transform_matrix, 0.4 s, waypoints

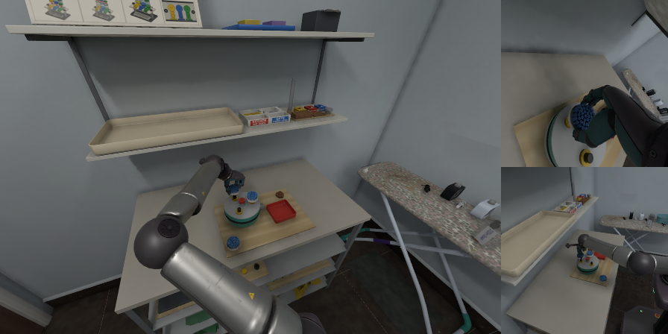R 674 -31 153, -1 0 -100, 55 -84 0, 48, tips 15 16 124, 24 79 125, 5 79 125, -10 43 56, -22 42 51. Base. Camera 26 124 740, 77 -29 -57, -35 -94 0
matrix: 0.838 0.546 -0.009 0.674 0.546 -0.838 -0.005 -0.031 -0.010 -0.001 -1.000 0.153; gripper: 0.048; thumb: 0.015 0.016 0.124; index: 0.024 0.079 0.125; middle: 0.005 0.079 0.125; ring: -0.010 0.043 0.056; little: -0.022 0.042 0.051
base: 0.000 0.000 0.000

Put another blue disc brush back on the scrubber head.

matrix: 0.839 0.545 -0.011 0.674 0.545 -0.839 -0.006 -0.032 -0.013 -0.001 -1.000 0.123; gripper: 0.033; thumb: 0.019 0.056 0.111; index: 0.022 0.059 0.122; middle: 0.005 0.059 0.119; ring: -0.011 0.043 0.056; little: -0.021 0.041 0.051
